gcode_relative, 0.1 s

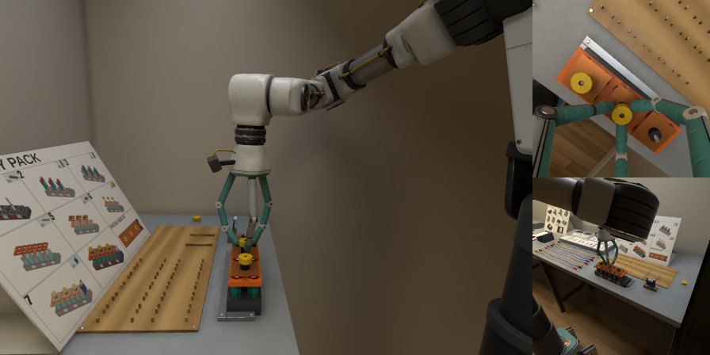R 396 -253 96, 0 0 -100, 17 -99 0, 24, tips 0 -18 199, 17 10 199, -16 9 199. Base. Camera 404 304 351, -8 -98 -21, -100 7 5

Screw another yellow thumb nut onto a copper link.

G91 G1 X-0.1 Y-0.3 Z0.0 A0.0 B0.0 C11.9 S29.5
